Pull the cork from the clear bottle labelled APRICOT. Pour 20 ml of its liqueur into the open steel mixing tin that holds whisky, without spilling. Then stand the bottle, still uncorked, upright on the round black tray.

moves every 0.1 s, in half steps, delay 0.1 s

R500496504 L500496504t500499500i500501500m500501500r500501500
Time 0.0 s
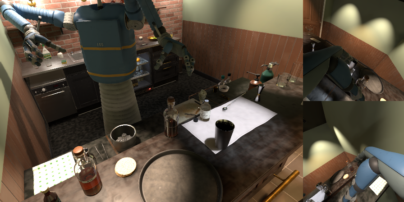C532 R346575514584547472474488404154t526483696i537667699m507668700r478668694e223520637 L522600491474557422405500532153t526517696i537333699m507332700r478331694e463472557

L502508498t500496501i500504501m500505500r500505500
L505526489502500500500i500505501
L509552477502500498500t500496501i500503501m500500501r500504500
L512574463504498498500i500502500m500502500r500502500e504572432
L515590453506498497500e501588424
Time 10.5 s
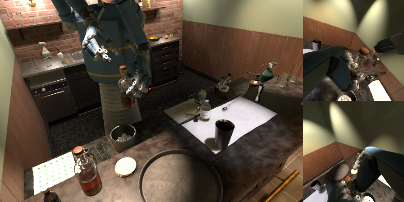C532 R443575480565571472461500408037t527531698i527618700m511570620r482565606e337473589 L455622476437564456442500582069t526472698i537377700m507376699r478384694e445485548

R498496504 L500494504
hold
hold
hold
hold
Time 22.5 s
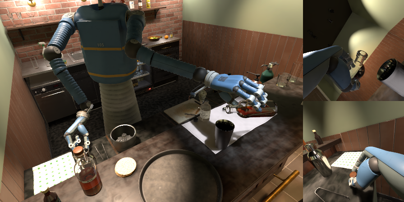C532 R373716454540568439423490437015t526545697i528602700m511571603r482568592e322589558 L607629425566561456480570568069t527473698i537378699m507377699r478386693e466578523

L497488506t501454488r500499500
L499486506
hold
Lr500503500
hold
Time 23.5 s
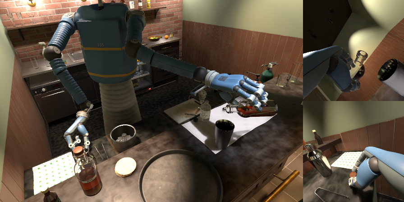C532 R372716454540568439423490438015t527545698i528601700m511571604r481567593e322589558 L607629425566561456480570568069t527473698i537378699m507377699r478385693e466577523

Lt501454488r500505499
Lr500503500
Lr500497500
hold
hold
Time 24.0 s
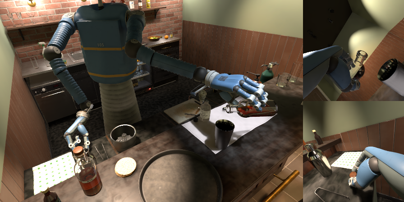C532 R372716454540568439423490438015t527545698i528601700m511571604r481567593e322589558 L607629425566561456480570568069t527473698i537378699m507377699r478385693e466577523

Lt500454488r501506499
R498498504
R498504504
R498508504 Li500527495r500499500
R498512504
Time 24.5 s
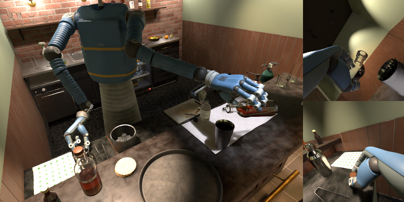C532 R372716454540568439423490438015t527545698i528601700m511571604r481567593e322589559 L607629425566561456480570568069t527473698i537379699m507377699r478387693e466577523

R500512504
R500510504 Lm501516496r500503500
R498510502
R498510504
R498512504 Lr500499500
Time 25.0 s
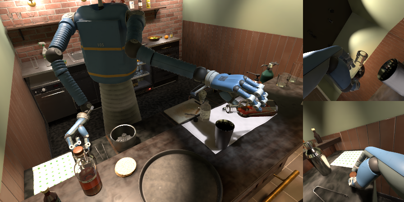C532 R373719454540568439423490437015t527545698i528601700m511571604r481567593e323592559 L607629425566561456480570568069t526473698i537379700m508377700r478386693e466577523

R498494504t500505499m500500501r500500501 L495492506
R498488504
Ri501495499r500501500 Lt502454488r500502500
Rm500500499 Lr500503499
Rr500500499
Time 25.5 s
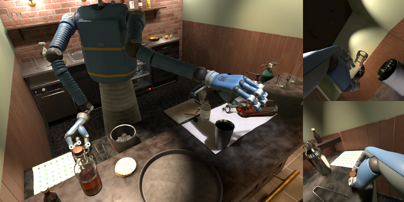C532 R372719454540568439423490438016t527545698i528602700m511571605r481568594e323592560 L607629425566561456480570568069t526473698i537379700m508377700r478385693e466577523

Lr500501500
Rt500504499
Rm500500501
Rr500500501
Rt500503499i500497499 Lr500499500
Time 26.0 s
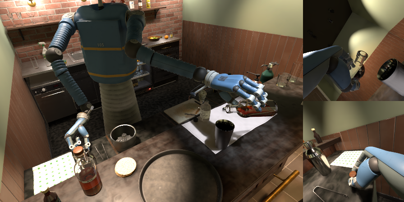C532 R372719454540568439423490438016t527544698i529601700m511571604r481568593e323592559 L607629425566561456480570568069t526473698i537379700m508377700r478386693e465577523

Rt500501500i500499500m500500499r500500499
Rt500499500i500501500r500500499
Rt500498500i500503500 Lr500503499
Rt500497500i499504500
Rt500495500i499507500m500500502r500499502
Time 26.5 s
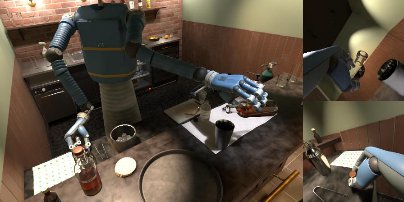C532 R372719454540568439423490438019t527543698i529604700m511571603r481568592e323592559 L607629425566561456480570568069t526473698i537379700m508377700r478386693e465577523

Rt500492500i499510500m500500503r500498507
Rt500494500m499499512r500497510
Rt500497500r500499509
Rm500500505r500499506
Rm500500504r500500504
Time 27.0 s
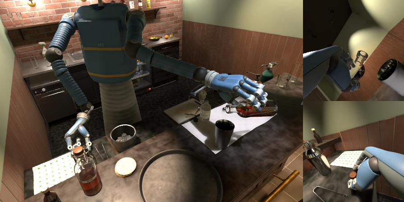C532 R372719454540568439423490438031t526535698i528615700m511570615r481565603e323592559 L607629425566561456480570568069t526473698i537379700m508377700r478386693e465577523

Rm500500504
R498492504
R497478508m500501503
R493458511
R488434519
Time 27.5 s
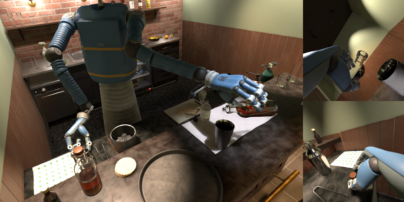C532 R372718455540568439423490438032t526535698i528615700m511570619r481565606e323591559 L607629425566561456480570568069t526473698i537379700m508377700r478386693e465577523

R481416528
R471404541
R464396550
R459394560 Lt503454488i498527494
R455394563
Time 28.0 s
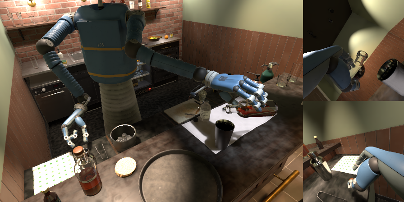C532 R368702461540568439422490438032t526535698i528615700m511570620r481565606e316576556 L607629425566561456480570568069t526473698i537379700m508377700r478386693e466577523

R454396567
R454400565 Lr500500501
R457410560
R464422552 Lr500499501
R471440541 Lr500497500
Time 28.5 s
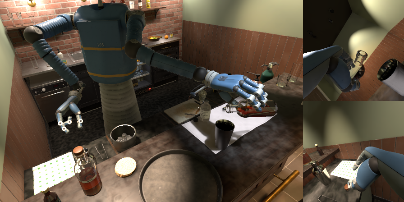C532 R360683473540568439422490438032t526535698i528615700m511570620r481565606e305556555 L607629425566561456480570568069t527473698i536378700m507377700r478386694e466577523

R480456530
R486474519 Lr500499500
L498490504r501506499
hold
R498496504 Lr500502500
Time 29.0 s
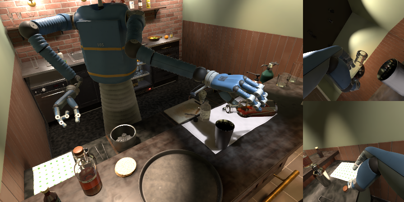C532 R357677477540568439422490438032t526535698i528615700m511570620r481565606e301548556 L607629425566561456480570568069t527473698i536378700m507377700r478385693e466577523

Lr500496501
hold
hold
Lt501454488r500504499
Lr500506498
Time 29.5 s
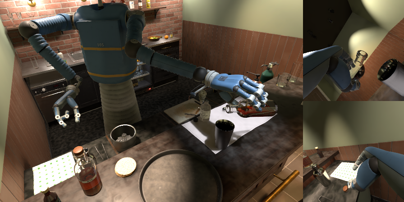C532 R357676477540568439423490438032t526535698i528615700m511570620r481565606e300547556 L607629425566561456480570568069t527473698i536379700m507377700r478383694e466577523

Lr500504499
Lr500498500
hold
R500496504
Lr500504499
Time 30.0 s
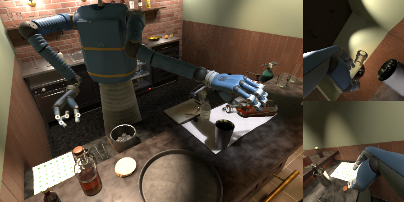C532 R357676477540568439423490438032t526535698i528615700m511570620r481565606e300547556 L607629425566561456480570568069t527473698i536379700m507377700r478385693e466577523

hold
hold
Lr500499501
hold
hold
